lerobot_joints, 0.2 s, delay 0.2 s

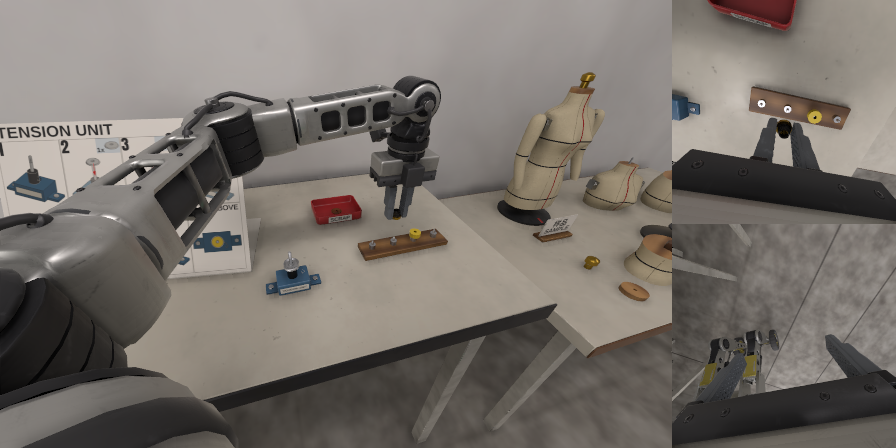R joints 7 101 8 126 108 -96 37, 303 -359 147, 0 0 -100, 0 -100 0, 110. L joints 94 37 -87 73 -89 96 89, 542 237 101, 0 1 -100, 80 -60 -1, 21. Torso joints 357. Base. Head 38 36. Camera 109 54 396, 64 50 -58, 61 -79 0
{"right_j1.pos": 7.2, "right_j2.pos": 100.8, "right_j3.pos": 7.9, "right_j4.pos": 125.7, "right_j5.pos": 107.6, "right_j6.pos": -95.8, "right_j7.pos": 36.6, "right_grip.pos": 100, "left_j1.pos": 93.9, "left_j2.pos": 37.3, "left_j3.pos": -86.9, "left_j4.pos": 72.8, "left_j5.pos": -88.9, "left_j6.pos": 96.4, "left_j7.pos": 88.8, "left_grip.pos": 19, "t1.pos": 356.8, "forward.pos": 0.0, "left.pos": 0.0, "turn_left.pos": 0.0, "pan.pos": 37.9, "tilt.pos": 35.8}

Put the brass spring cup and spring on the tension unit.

{"right_j1.pos": 7.3, "right_j2.pos": 100.8, "right_j3.pos": 7.9, "right_j4.pos": 125.7, "right_j5.pos": 107.7, "right_j6.pos": -95.9, "right_j7.pos": 36.6, "right_grip.pos": 100, "left_j1.pos": 96.6, "left_j2.pos": 52.1, "left_j3.pos": -85.8, "left_j4.pos": 93.4, "left_j5.pos": -85.5, "left_j6.pos": 99.6, "left_j7.pos": 95.0, "left_grip.pos": 12, "t1.pos": 356.3, "forward.pos": -0.3, "left.pos": -0.1, "turn_left.pos": 0.0, "pan.pos": 37.8, "tilt.pos": 35.8}
